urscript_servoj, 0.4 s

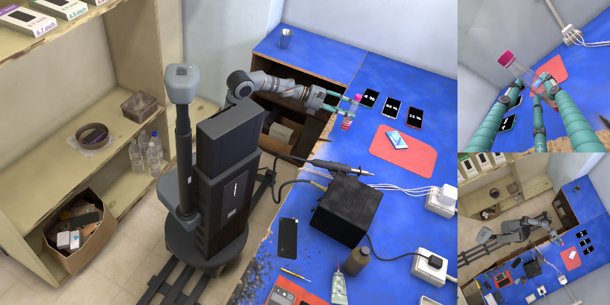R joints 83 25 2 114 -121 48 -72, -251 -572 899, -83 -53 -14, -54 84 0, 49. Torso joints 351. Base. Camera -676 608 1835, 46 -49 -74, -67 -74 7
servoj([1.4467, 0.4361, 0.0411, 1.9886, -2.1122, 0.8431, -1.2543])
rq_move(158)
set_torso([0.351])
set_base([0.000, 0.000, 0.0000])

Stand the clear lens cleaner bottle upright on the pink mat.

servoj([1.5987, 0.4283, 0.2408, 1.6944, -2.0618, 0.6903, -1.2853])
rq_move(175)
set_base([0.000, 0.000, 0.0001])
